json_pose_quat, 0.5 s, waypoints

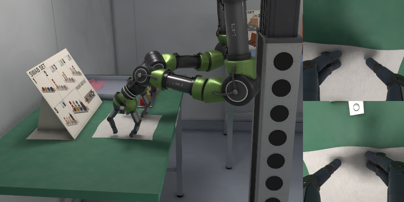R 426 -89 20, 10 -1 -100, -99 6 -10, 48, tips 0 -33 146, 12 31 147, -12 32 147. L 437 109 21, 10 0 -99, 99 -4 10, 48, tips 0 33 145, 12 -31 146, -12 -32 146. Base. Camera 144 1398 595, 13 -93 -33, -99 -13 -4
{"right": {"position": [0.426, -0.089, 0.020], "rotation": [0.034, -0.685, 0.727, -0.036], "gripper": 0.048, "thumb": [0.000, -0.033, 0.146], "index": [0.012, 0.031, 0.147], "middle": [-0.012, 0.032, 0.147]}, "left": {"position": [0.437, 0.109, 0.021], "rotation": [0.037, 0.720, 0.692, 0.037], "gripper": 0.048, "thumb": [0.000, 0.033, 0.145], "index": [0.012, -0.031, 0.146], "middle": [-0.012, -0.032, 0.146]}, "base": [0.000, 0.000, 0.000]}

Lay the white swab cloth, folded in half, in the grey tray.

{"right": {"position": [0.428, -0.089, 0.019], "rotation": [0.010, -0.690, 0.724, -0.009], "gripper": 0.047, "thumb": [0.000, -0.033, 0.145]}, "left": {"position": [0.438, 0.108, 0.020], "rotation": [0.010, 0.722, 0.692, 0.011], "thumb": [0.000, 0.033, 0.146], "middle": [-0.012, -0.031, 0.147]}}
